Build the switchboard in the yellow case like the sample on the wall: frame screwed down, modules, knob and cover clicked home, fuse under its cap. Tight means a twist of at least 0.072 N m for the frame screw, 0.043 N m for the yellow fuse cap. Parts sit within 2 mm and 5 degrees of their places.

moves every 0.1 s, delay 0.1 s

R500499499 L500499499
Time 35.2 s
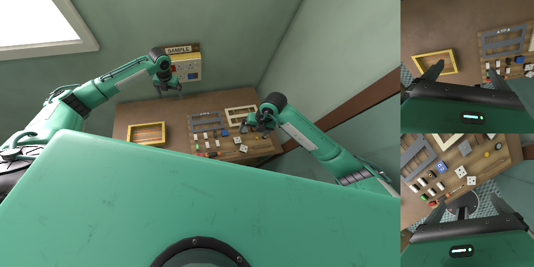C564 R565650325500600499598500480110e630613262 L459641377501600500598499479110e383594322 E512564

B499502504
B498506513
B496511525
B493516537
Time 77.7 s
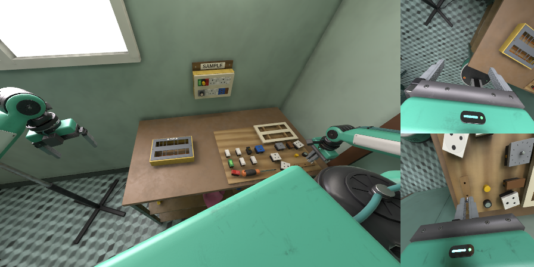C549 R647658343500600500485500599008e654552265 L383606322500600501591500541110e350585240 E476549

R447494505
R446498505e498504520
R446499503e498506521
R446498503e497506525
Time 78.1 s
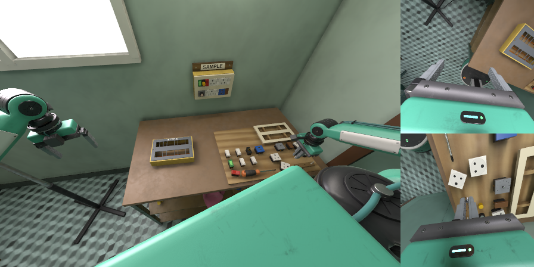C549 R625654345500600500485500599008e654551270 L383606322500600501591500541110e350585240 E476549

R446498503e494506532
R446500503500501500500e493508535
R445499504
R446498504
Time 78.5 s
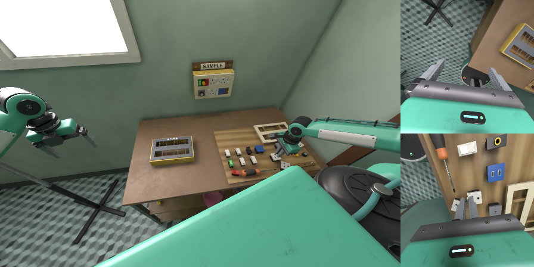C549 R598654347500600500486500599008e651555287 L383606322500600501591500541110e350584241 E476549

R446499503
R446499504
R446499504
R446499504
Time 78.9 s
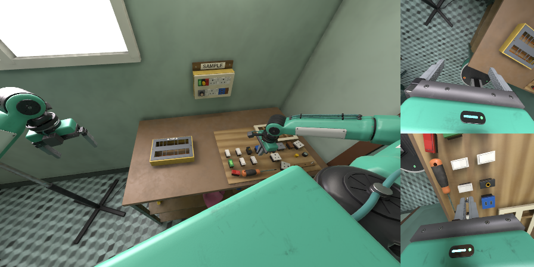C549 R577654349500600500486500599008e645557301 L383606322500600501591500541110e350584240 E476549

R446499504
R446499503e467508546
R446499503e462506546
R447498504
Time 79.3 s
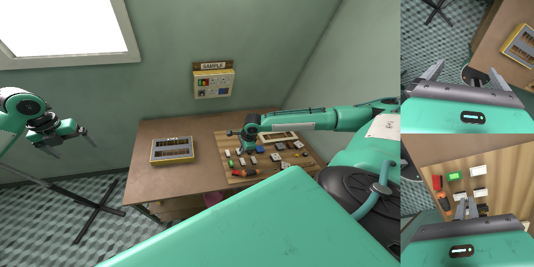C549 R550654351500600500486500599008e629562326 L383606322500600501591500541110e350584240 E476549

R446498504
R446499504
R446499503
R447499503e450505531
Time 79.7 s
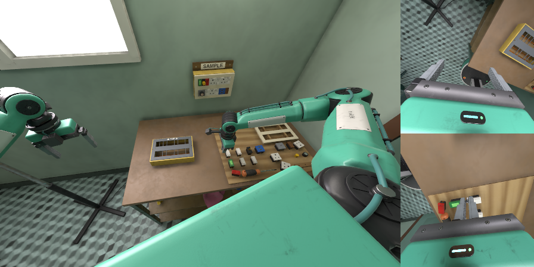C549 R529654353500600500486500599008e614565339 L383606322500600501591500541110e351584240 E476549

R447499504
R446498504501501501500
R446499504
R447499504500500500500
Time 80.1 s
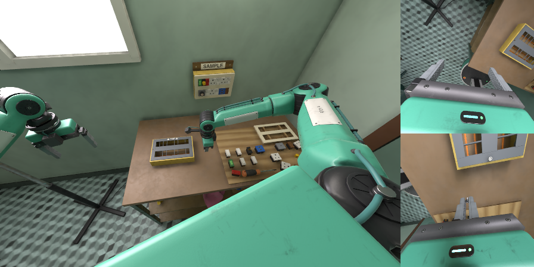C549 R502654355500600500487500599008e587569353 L383606321500600501591499541110e351584240 E476549

R448499504500500500500e448506513
R447499504e447505510
R446498504e447504507
R447498503e447504504 L501499499
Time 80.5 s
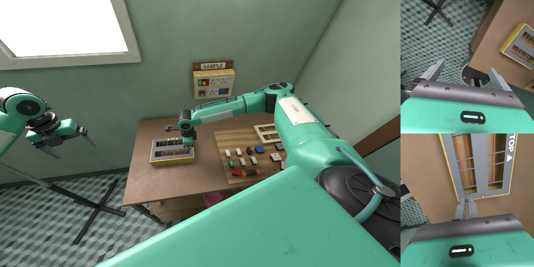C549 R478654357500600500487500599008e564572357 L383606321500600501591499541110e351584240 E476549

R447498504
R447499504
R447499504
R448499504
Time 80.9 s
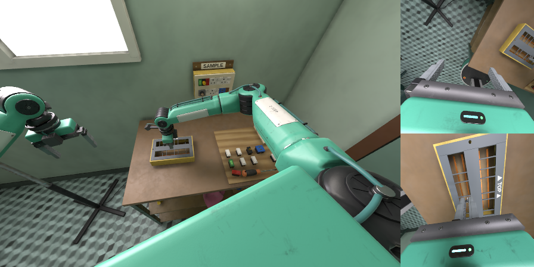C549 R457653359500600500487500599008e546573357 L383605321500600501591499541110e351584240 E476549

R450501504e448505487
R455505503e451504485
R470509502
R484512501
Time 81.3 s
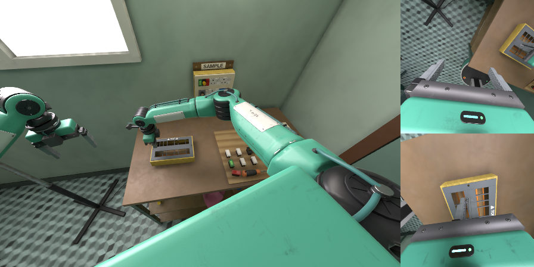C549 R432655361500600500487500599008e521576350 L383606321500600501591499541110e351584240 E476549

R495508502
hold
hold
hold
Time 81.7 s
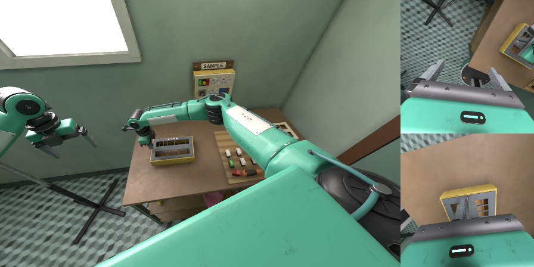C549 R429658362500600500487500599008e519578349 L383606321500600501591499541110e351584240 E476549

R502499499500501500500
hold
hold
hold
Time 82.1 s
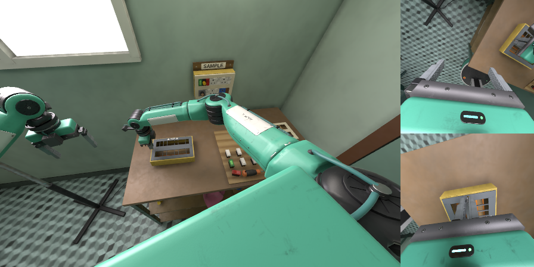C549 R430658362500600500488500599008e519578349 L383606321500600501591499541110e351584240 E476549

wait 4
R503499499
hold
hold
hold
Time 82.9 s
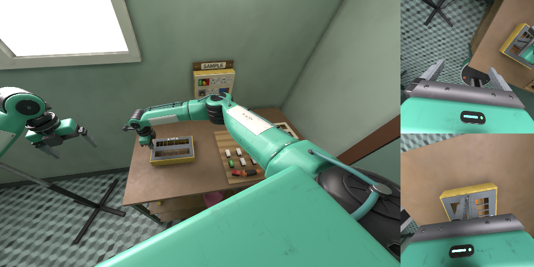C549 R430658361500600500488500599008e519578349 L383606321500600501591499541110e351584240 E476549

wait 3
R501503500
R501506502500499500500
R501506501
R501504500
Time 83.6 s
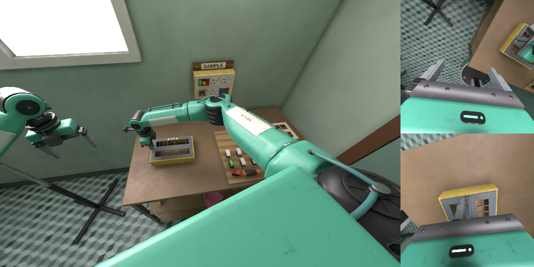C549 R430660362500600500487500599008e519579349 L383606321500600501591499541110e351584240 E476549

R501503500
R502502500
hold
hold
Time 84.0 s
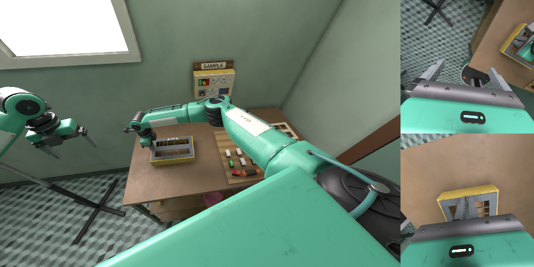C549 R430662362500600500487500599008e518580349 L383606321500600501591499541110e351584240 E476549

hold
R501503499
R501505499500500501514
R501504500
hold
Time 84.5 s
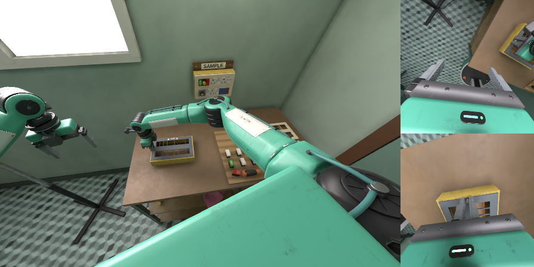C549 R430664362500600500487500599022e519581348 L383606321500600501591499541110e351584240 E476549

R501499499
R502497499
R503489499
R508480498500500500528
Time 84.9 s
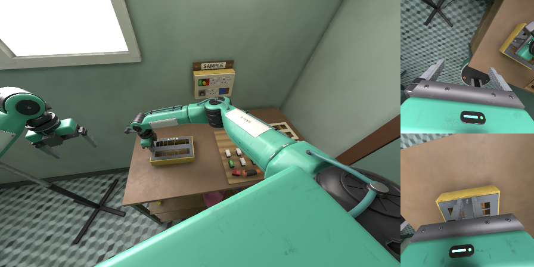C549 R430663362500600500487500599022e519581348 L383606321500600501591499541110e351584240 E476549

R522476495
R537479492500499500500e536485515
R548487490
R552495488500499500500
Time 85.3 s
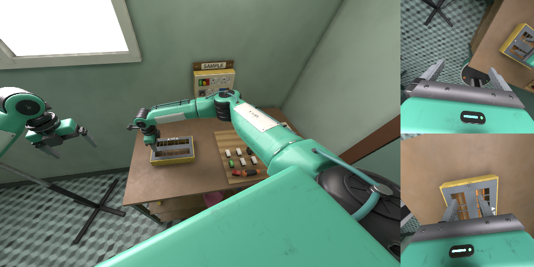C549 R439655360500600500487500599050e530575353 L383606321501600501591499541110e352584240 E476549

R554500487
R554500488499499499500
R554500488499499499500e547496502
R554501488e548493500
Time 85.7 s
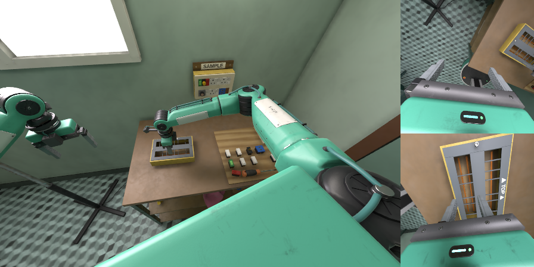C549 R464654355499600500485499599050e557573357 L383606321500600501591499541110e351584240 E476549

R554500488500499500500
R553500488
R554500488499499499500
R554500488499499499500
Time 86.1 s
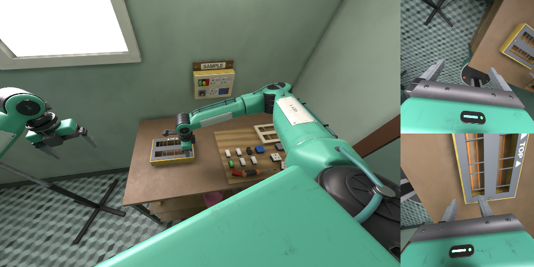C549 R485654350499600501484499599050e574571356 L383606321500600501591499541110e351584240 E476549

R553500488
R553500487500499500500e547493482
R553500487e547491479
R552499488500499499500
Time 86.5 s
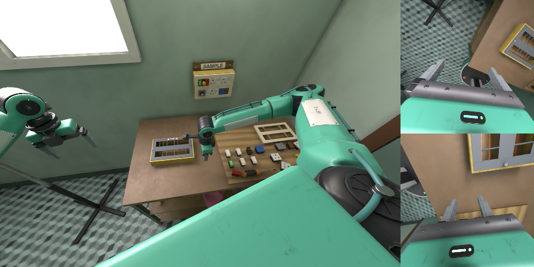C549 R511654344499600501482499598050e602568346 L383606321500600501591499541110e351584240 E476549

R553499488500499499500
R553500488
R552500488499499500500
R552500488
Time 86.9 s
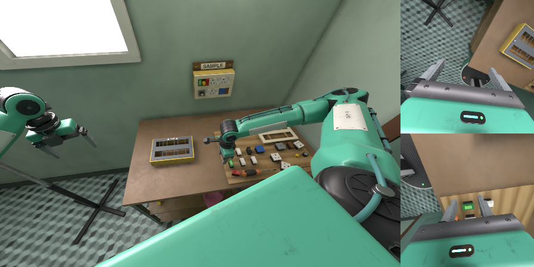C549 R535654340499600501481499598050e624564331 L383606321500600501591499541110e351584240 E476549

R552500488500499499500
R552499488
R552499488500499500500
R551502488500499500500
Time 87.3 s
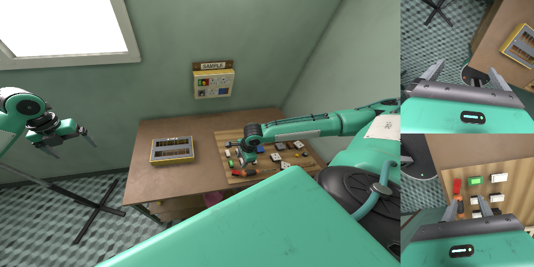C549 R558654335500600500479500598050e642560309 L383606322500600501591499541110e350584240 E476549

R544512489
R535522491
R521524495
R508520498
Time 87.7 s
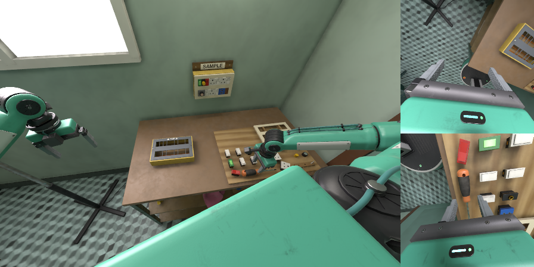C549 R576661331500600500479500598050e647557298 L383606322500600501591499541110e350584241 E476549

R502511499
hold
hold
hold
